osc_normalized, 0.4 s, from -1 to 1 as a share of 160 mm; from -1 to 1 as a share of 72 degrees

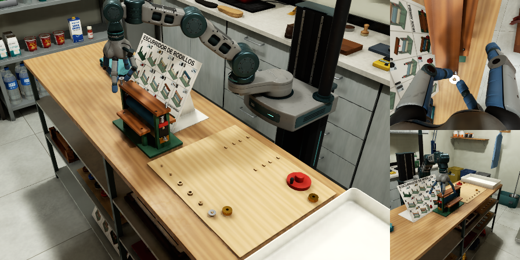R 655 -268 209, 0 0 -100, 75 -66 0, 18, tips 0 -19 156, 97 0 156, 0 18 155, -97 0 156. Base. Camera 1209 986 875, -48 -67 -56, -81 59 0

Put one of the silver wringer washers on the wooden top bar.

[0.016, 0.005, -0.030, 0.000, 0.000, 0.000, 0.96, 0.000, 0.000, 0.000, 0.000, 0.000, 0.000, 0.000, 0.000, 0.000, 0.000, 0.000, 0.000, 0.000, 0.000, 0.000]
